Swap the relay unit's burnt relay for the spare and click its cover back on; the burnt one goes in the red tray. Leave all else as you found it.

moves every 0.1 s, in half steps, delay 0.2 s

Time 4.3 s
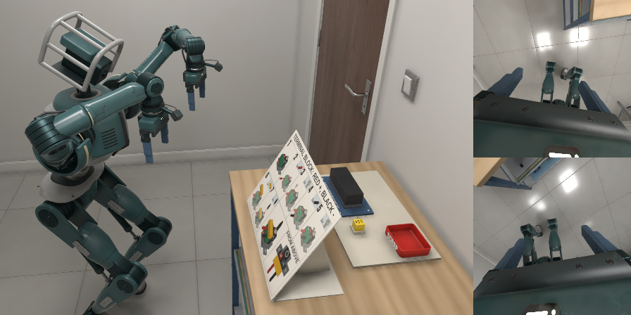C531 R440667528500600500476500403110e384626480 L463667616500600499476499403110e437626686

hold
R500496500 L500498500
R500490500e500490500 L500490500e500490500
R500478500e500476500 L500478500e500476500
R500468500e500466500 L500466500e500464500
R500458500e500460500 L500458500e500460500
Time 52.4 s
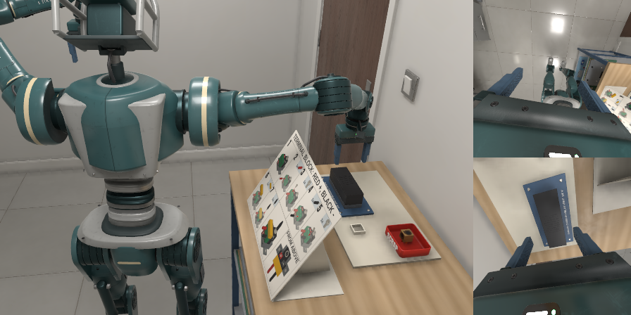C531 R593684538500600500401500487080e557599479 L386615584501600500600499498110e323573542

hold
hold
hold
hold
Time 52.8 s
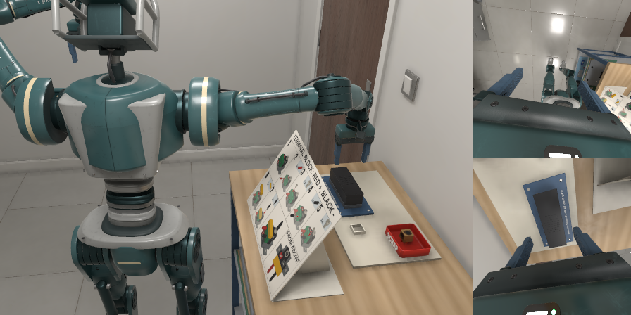C531 R593684538500600500401500487080e557599479 L385615584501600500600499498110e323573542

hold
hold
hold
hold
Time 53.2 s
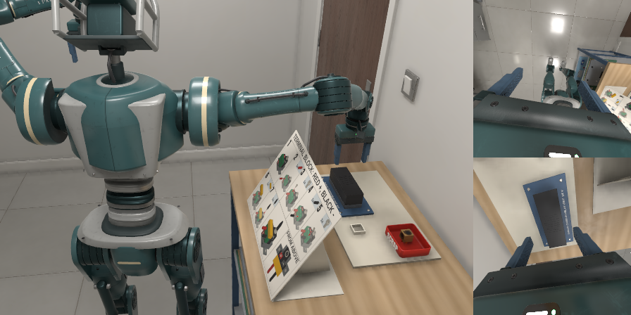C531 R593684538500600500401500487080e557599479 L385615584501600500600499498110e323573542

done
